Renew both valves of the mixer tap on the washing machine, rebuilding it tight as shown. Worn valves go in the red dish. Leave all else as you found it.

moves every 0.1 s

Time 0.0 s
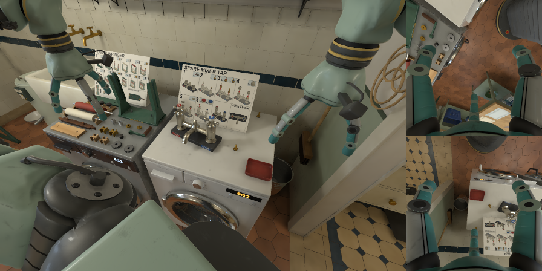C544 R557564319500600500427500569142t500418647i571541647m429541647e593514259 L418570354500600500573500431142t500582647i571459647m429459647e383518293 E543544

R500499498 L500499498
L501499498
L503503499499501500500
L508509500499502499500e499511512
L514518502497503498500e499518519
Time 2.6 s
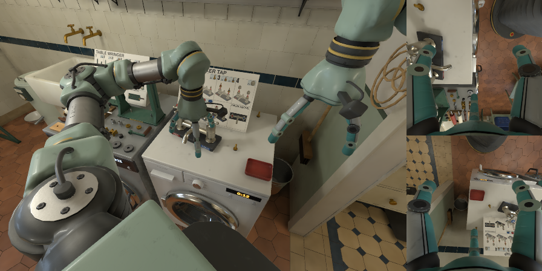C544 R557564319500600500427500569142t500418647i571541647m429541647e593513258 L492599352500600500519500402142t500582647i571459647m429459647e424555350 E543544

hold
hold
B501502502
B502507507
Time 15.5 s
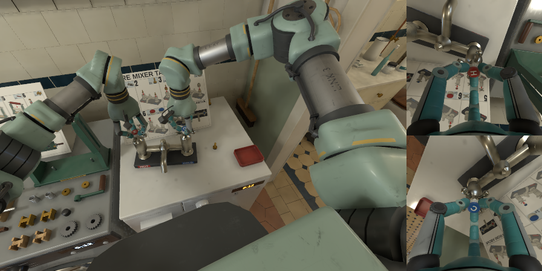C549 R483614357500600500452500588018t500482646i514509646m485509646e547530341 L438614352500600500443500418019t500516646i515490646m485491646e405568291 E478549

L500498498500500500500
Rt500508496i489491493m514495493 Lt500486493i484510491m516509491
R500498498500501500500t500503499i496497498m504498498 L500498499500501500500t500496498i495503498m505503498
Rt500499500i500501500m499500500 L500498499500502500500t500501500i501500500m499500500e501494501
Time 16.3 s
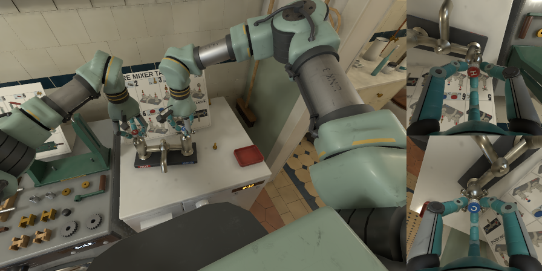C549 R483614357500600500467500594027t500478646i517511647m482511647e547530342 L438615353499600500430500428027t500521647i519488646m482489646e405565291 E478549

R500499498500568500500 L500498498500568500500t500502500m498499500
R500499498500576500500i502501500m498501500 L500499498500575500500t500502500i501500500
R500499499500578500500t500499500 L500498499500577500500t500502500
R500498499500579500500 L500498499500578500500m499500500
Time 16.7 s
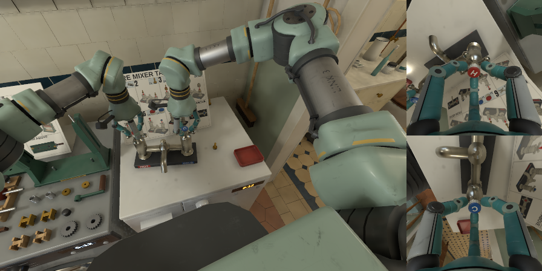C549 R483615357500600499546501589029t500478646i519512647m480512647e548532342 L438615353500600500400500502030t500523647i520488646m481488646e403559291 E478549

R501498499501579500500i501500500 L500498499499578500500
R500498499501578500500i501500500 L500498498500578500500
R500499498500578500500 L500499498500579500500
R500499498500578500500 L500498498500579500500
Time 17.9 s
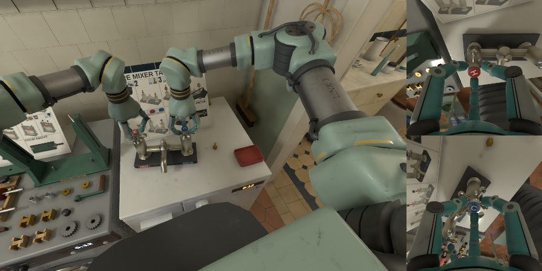C549 R483614357500600500505500400031t500477646i520512647m480512647e551539343 L438614353500600500587500548030t500523647i520488646m480489646e404546291 E478549

R500498499500579500500 L500498499500578500500
R500498499500579500500 L500498499500578500500
R500498498500579500500 L500498498500578500500
R500499498500573500500 L500498498500573500500
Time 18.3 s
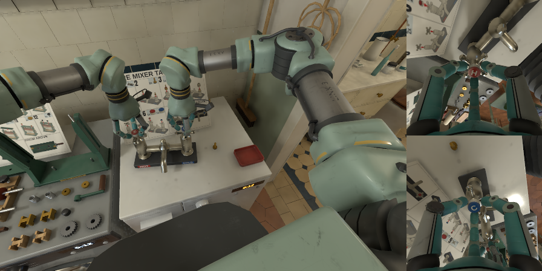C549 R483614357500600500426500432031t500477646i520512647m480512647e552542344 L438614353500600500594500465030t500523647i520488646m480489646e404543291 E478549

R500499498500552500500 L500498498500552500500
R500499498 L500499499500529500500
R500499499500510500500
R500498499
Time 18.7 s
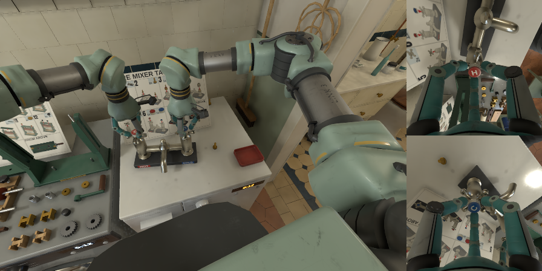C549 R483614357500600500408500462031t500477646i520512647m480512647e552544344 L438614353500600500576500434030t500523647i520488646m480489646e405542292 E478549

hold
Ri499499500m502499500 Lt500499500
Rt500504501i496497500m505497500 Lt500495500i496503500m504502500
R500499498500499500500 L500499498500499500500
Rt500505500i495497500m506496499 L500499498500498500500t500495500m504502500
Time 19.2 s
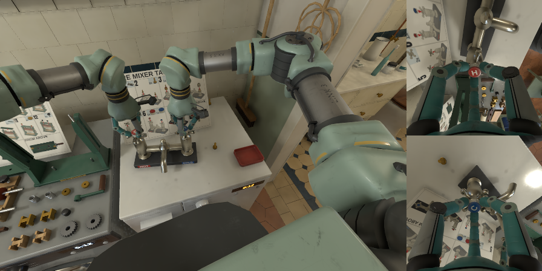C549 R483614357500600500408500462024t500480647i517510647m483510647e552544344 L438614353500600500576500435024t500520647i517490647m482490646e405542292 E478549

R500499498500498500500t500506500i495497500m502499499 Lt500499500i496502500m504502500
R500499498500498500500t500503499i498499499m504498498 L500499498500498500500i496502500m500501500
R500499498500497500500t500509496i490494494m512493494 L500499498500497500500t500495498i495502498m504503498
R500499499500483500500t500513493i484491490m518489490 L500499498500483500500t500488495i488507493m513507493
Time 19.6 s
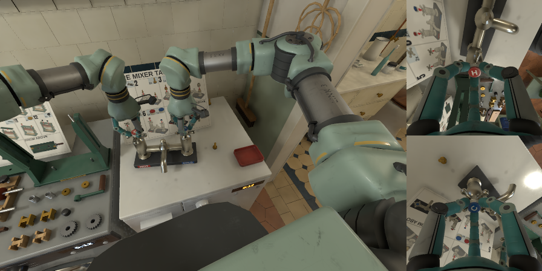C549 R483614357500600500409500460021t500482647i516509647m484510647e552544344 L438614353500600500577500436022t500519647i516491647m483491647e405542292 E478549

R500499499500460500500 L500499498500460500500t500486494i485509491m516509491
R500498499500439500500i486492492 L500498498500439500500
R499498498500427500500 L500498498501427500500i486508492e499513501
R499498498500423500500t500512494i486490491m519491490 L500498498501423500500t500487494i484508491m515510491
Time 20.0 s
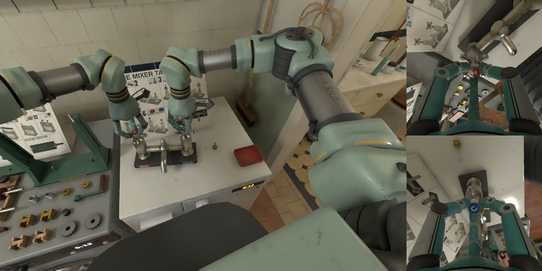C549 R483614357500600500451500413019t500483646i514509646m484508647e552542343 L438614353500600500600500495019t500517646i515492646m485490646e404543292 E478549

R499498498500422500500t500514493i484488490m521490488 L500498498501422500500t500486493i482509489m517512490
R500498499500422500500t500516492i482488489m523490487 L499498498500422500500t500484492i480511488m519513488
R500498499500422500500t500517491i480488487m523489486 L500498498500422500500i480512487
R500498498501422500500 L500498498500421500500
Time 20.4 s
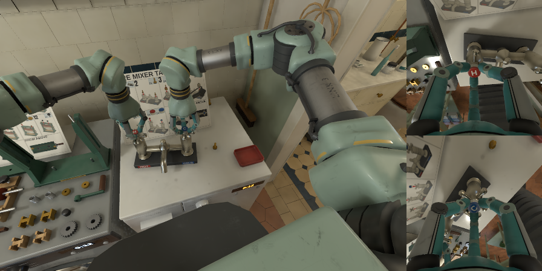C549 R483614357500600499524499403019t500483646i515509646m485509647e551539343 L438614353500600500576500565019t500517646i515492646m485491646e404547291 E478549

R500498498500421501500 L500498498501421500500
R500498498500421501500 L500498498500421500500
R500498498500421500500 L500498498500422500500
R500498498501422500500 L500498498500422500500
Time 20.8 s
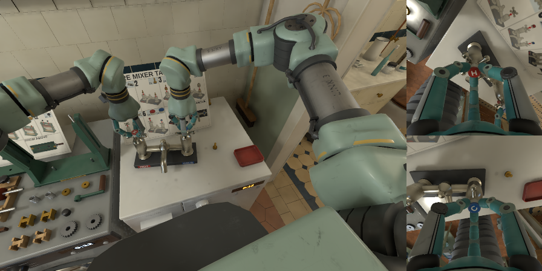C549 R483614357500600500594500466018t500483646i515509646m485508647e550536343 L438614352500600500488500599019t500517646i515492646m485491646e403550291 E478549

R500498498501422500500 L500498498500422500500
R500497498500422500500 L500498498500421500500e504516503
R500497498500422500500 L500498498500421500500
R500498498500422500500i481487487m523489486 L500498498500421500500
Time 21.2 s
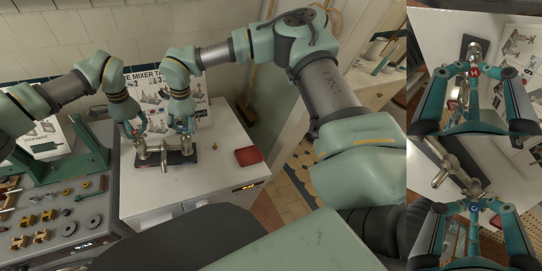C549 R483614357500600500587500549018t500483646i515509646m485509647e549533342 L438615352500600500416500555019t500517646i515492646m485491646e403554291 E478549

R500498498500421500500 L500498498500422500500i479511487m519514488
R500498498500421500500 L500498499500422500500
R500498498500421500500 L500498499500422500500
R500498498500422500500 L500498499500422500500
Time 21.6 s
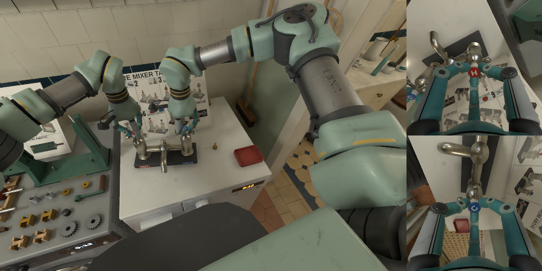C549 R483614357500600500518500598018t500483646i515509646m485509647e548532342 L438614353500600500404500472018t500517646i515492646m485491646e403558291 E478549

R500498498500422500500 L500498499500422501500
R500498498500437500500 L500498499500436501500e507514502
R500498498500460500500 L500498499500460500500
hold
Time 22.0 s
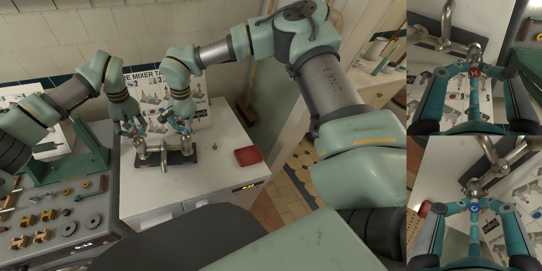C549 R483614357500600500455500589018t500483646i515509646m485509647e548530341 L438614353500600500441500419018t500517646i515492646m485491646e404563291 E478549

R500498498500494500500t500511495i486490492m517492491
hold
Rt500512494m518492490
Rt500514493i483488489m520490488
Rt500510495i487491493m515493492 Lt500488494i485508491m514509492
R500498498500501500500t500503499i496497498m505498498 Lt500496499i495503498m504503498
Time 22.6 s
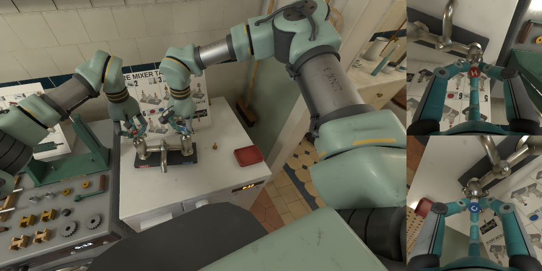C549 R483614357500600500452500588019t500483646i515509646m485509647e548530341 L439614353500600500442500418018t500517646i515492646m485491646e404563291 E478549

R500498498500502500500t500499500i501500500m499500500 L500498498500501500500t500501500i501500500m499500500
Rt500498500i502501500m498501500 Lt500502500i502499500m498499500
R500498499500508500500t500497500i503501500m498501500 L500499498500507500500t500503500i502498500m497498500
R500498499500528500500t500496500i503502500m497502500 L500499498500528500500t500503500i503498500m497498500
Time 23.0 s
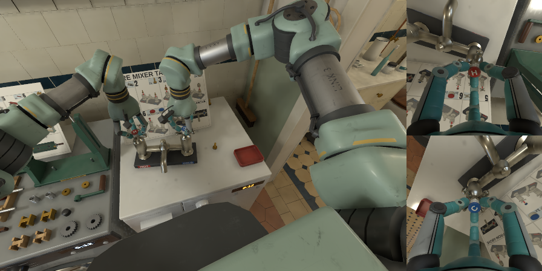C549 R483614357500600500455500589024t500480646i517510646m482511647e548530341 L439614353500600500441500419024t500520647i517490647m483490646e404563291 E478549

R500499499500551500500t500497500i502501500 L500499498501551500500m498499500
R500499498500568500500 L500498498501569500500t500502500i502499500
R500499498500575500500 L500498498500576500500
R500499498500578500500t500499500i501501500 L500498499500578500500m499499500
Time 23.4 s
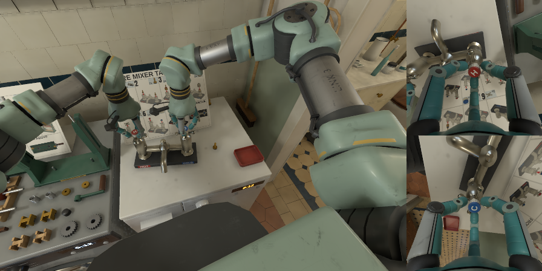C549 R483614357500600500516500599030t500477647i519511647m480512647e548532342 L439614353500600500405500470029t500523647i519489647m481489646e403559291 E478549

R500499499500579500500m500500499 L500499499500578500500
R500499499500579500500 L500499499500578500500
R500498499500579500500e498505501 L500499498500578500500e502490502
R500498499500578500500 L500498498500579500500
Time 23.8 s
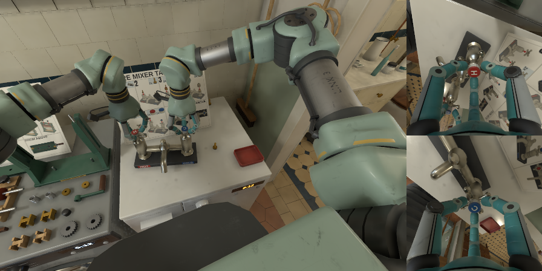C549 R483614357500600500586500551031t500477647i520512647m480512646e549533342 L438614353500600500415500553030t500523647i520489647m480488646e403554291 E478549

R500498498500578500500 L500498498500579500500
R500499498500578500500 L500498498500579500500
R500499498500579500500 L500498499500578500500
R501499499500579499500 L500499498500578500500
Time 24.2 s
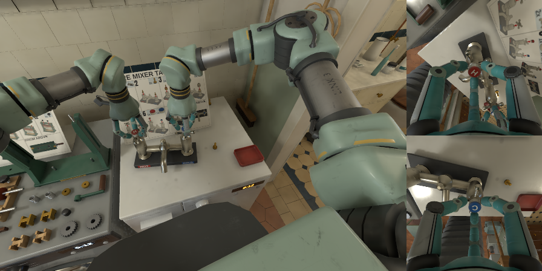C549 R483614357500600500595500468031t500477647i520512647m480512646e550535343 L439614353500600500487500599030t500523647i520489647m480488646e403550291 E478549

R500498499500579499500 L500499499500578500500
R500499499500579500500 L500499498500579499500
R500499498500578500500 L500498498500579499500
R500499498500578500500 L500498498500578500500
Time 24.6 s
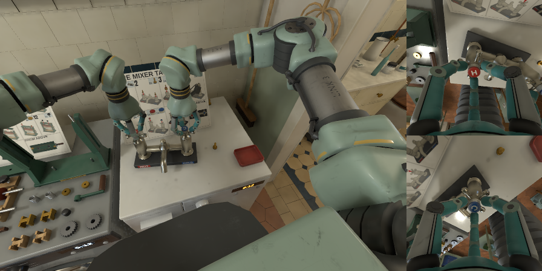C549 R483614357500600500536500407031t500477647i520512647m480512646e551538343 L438614353500600500567500574030t500523647i520489647m480488646e404546291 E478549

R500499498500578500500 L500498498500578500500e504496502
R500499498500579500500 L500499499500578500500
R500499499500579500500 L500499498500579500500
R500498499500579500500 L500499498500579500500
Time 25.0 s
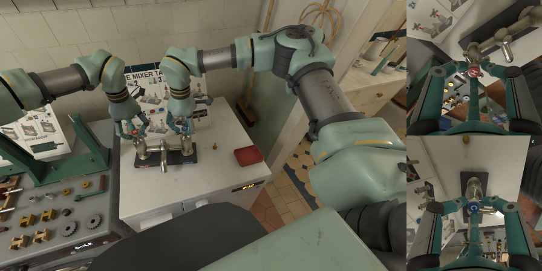C549 R483614357500600500452500412031t500477647i520512647m480512646e551541343 L438614353500600500600500497030t500523647i520489647m480488646e404544292 E478549

R500499499500573499500 L500498498500573500500
R500498499500552500500 L500499498500552500500
R500499498
R500498498500510500500
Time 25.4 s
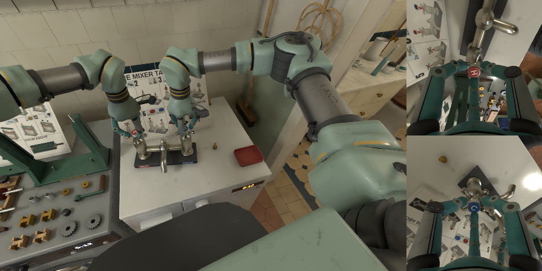C549 R483614357500600500408500460031t500477647i520512647m480512646e552544344 L438614353500600500577500436030t500523647i520489647m480488646e405542292 E478549

hold
L500498499500501500500
hold
R500499499
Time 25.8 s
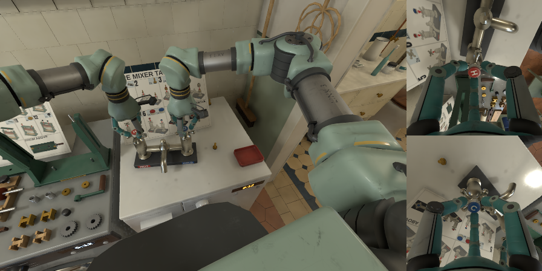C549 R483614357500600500408500462031t500477647i520512647m480512646e552544344 L439614353500600500575500434030t500523647i520489647m480488646e405542292 E478549

hold
L500499498
hold
R500499499
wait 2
Rt500505500i496497500m504497500 L500499498500499500500t500494500i496502500m504502500
R500499498500499500500 L500499498500498500500
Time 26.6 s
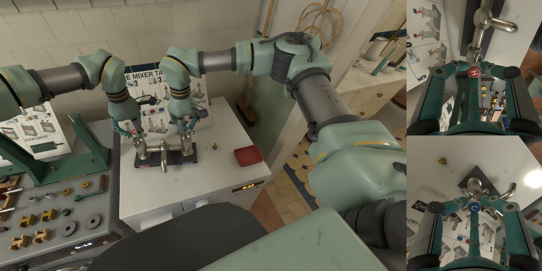C549 R483614357500600500408500462027t500479647i519511647m482511646e552544344 L439614353500600500576500435026t500520647i518490647m481489646e405542292 E478549

R500499498500498500500t500505500i496497500 Lt500494499i496503500m504502500
Rt500505500i495497500m504498500 L500498498500498500500t500499499i495503500m504503500
R500499499500498500500t500503499i496498499m503498499 L500498498500498500500t500498499i499501499m501501499
R500499499500494500500t500509496i489493494m512493494 L499498498500494500500t500492497i491505495m508505496
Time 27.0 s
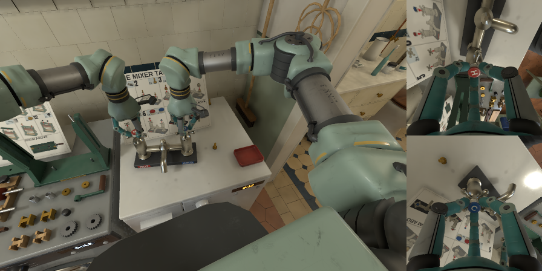C549 R483614357500600499408500460022t500482647i516509647m484509647e552544344 L438614353500600500577500436022t500518647i516491647m483490647e405542292 E478549

R500499499500474500500t500515492i481489488m519489488 L500499498500474500500t500485494i483509490m516509491
R500498499501451500500t500517491i479488486m521488487 L500499499500451500500t500482491i478512486m521512487
R500498499501433500500 L499498499501433500500
R500498499501425500500t500515492 L499498499501425500500m519513488
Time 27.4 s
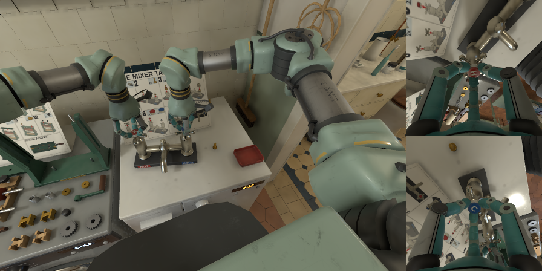C549 R483614357500600500440500420019t500483646i514510646m484508646e551543344 L439614353500600500598500482018t500516646i515492646m485490646e405543292 E478549

R500498499500423500500i481487488m521490488 L499498498501423500500e499511501
R500498499500422500500i482486488 L499498498500422500500
R500498499500422500500 L499498498500421500500
R500497498500422500500 L499498498500421500500
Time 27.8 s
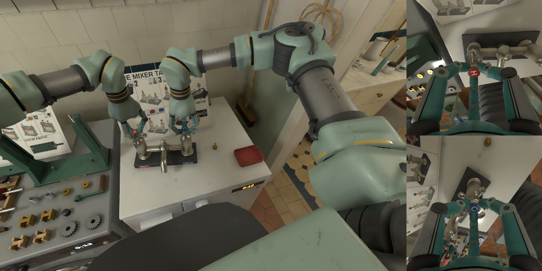C549 R483615357500600500522500402018t500483646i514510646m484508646e551539343 L439614353500600500577500563018t500516646i515492646m485490646e404546291 E478549

R500498498500422500500 L499498498500421500500
R500498498500422500500 L500498498500422500500e501514501
R500498498500421500500 L500498498500422500500
R500497498500421500500 L500498497500421500500
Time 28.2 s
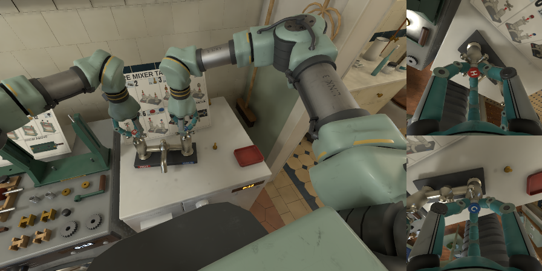C549 R483614357500600500589500453019t500483646i514509646m484508646e550536343 L438614353500600500502500600018t500516646i515492646m485490646e403549291 E478549

R500498498500421500500 L500498497500421500500
R500498498500422500500 L500498497500421500500
R500498498500422500500m522491487 L500498498500422500500
R500497498500422500500 L501498498500422500500
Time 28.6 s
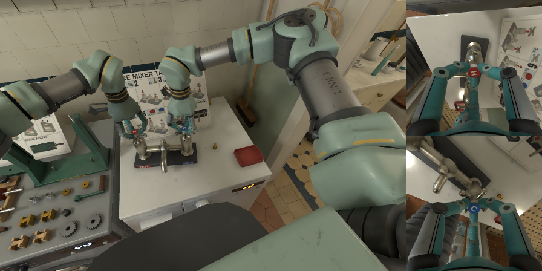C549 R483614357500600500593500538019t500483646i514509646m485508646e549534342 L438614352500600500424500565018t500516646i515492646m485490646e403553291 E478549

R500498498500421500500 L501498498500422500500e505515503
R500498499500421500500 L501498498500421500500
R500498499500421500500 L501498498500421500500
R500497499500422500500 L501498498500422500500
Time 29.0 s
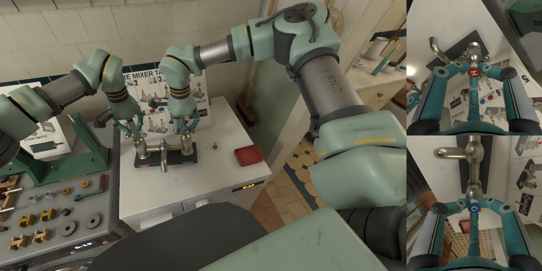C549 R483614357500600500531500595019t500483646i515509646m485509646e548531342 L438614353500600500401500484018t500516646i515492646m485490646e403557291 E478549

R500498499500422500500 L501498499500422500500
R500498499500426500500 L501498499500426500500e507516502
R500498499500445500500 L501498499500446500500
L500498499500469500500
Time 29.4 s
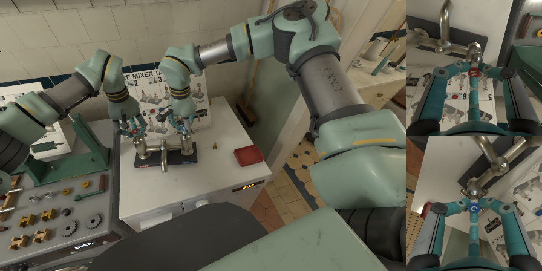C549 R483614357500600500458500591019t500483646i515509646m485509646e548530342 L439614353500600500438500421018t500516646i515492646m485491646e404561291 E478549

R500498499500488500500
hold
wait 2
R500498499500501500500t500508497i491493495m511495495 Lt500491496i489505494m510507494
Rt500501500i499500500m501500500 L500498499500501500500t500499500i499500500m501500500
